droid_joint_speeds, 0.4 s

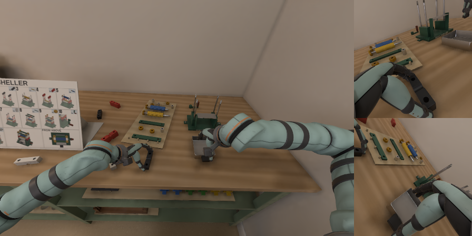R joints 63 79 -43 143 91 -105 111, 420 -213 104, 0 0 -100, 100 0 0, 81, tips 13 -10 103, 20 89 104, 6 90 105. L joints 54 44 -47 114 71 -68 77, 475 12 16, -19 -46 -87, -92 38 -1, 72, tips 13 3 105, 20 -81 105, 6 -81 105. Torso joints 204. Base. Camera 174 -23 476, 75 -22 -63, -24 -97 4

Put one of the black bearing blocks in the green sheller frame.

[0.00, 0.00, 0.00, 0.00, 0.00, 0.00, 0.00, 0.00, 0.000, 0.000, 0.000, 0.000, 0.000, 0.000, 0.000, 0.000, 0.000, 0.22, 0.08, 0.06, 0.09, 0.24, -0.19, 0.20, 0.31, 0.000, -0.008, 0.000, -0.002, 0.007, 0.000, 0.000, 0.005, 0.000, 0.000, 0.000, 0.000, 0.000]
